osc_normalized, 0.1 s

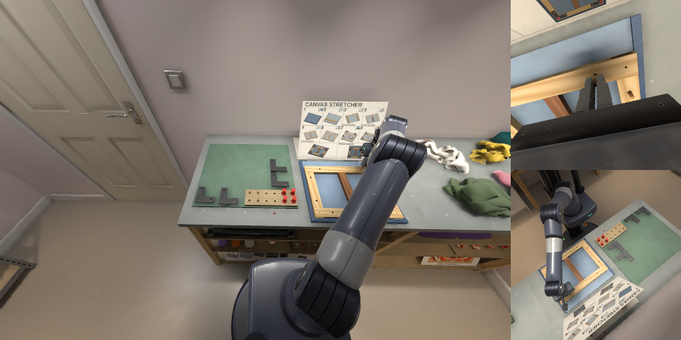R 597 -370 67, 0 0 -100, 1 -100 0, 7. Base. Camera 19 154 682, 65 2 -76, 2 -100 0

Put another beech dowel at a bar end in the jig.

[0.000, 0.000, 0.000, 0.000, 0.000, 0.000, 1.00, 0.000, 0.000, 0.000]
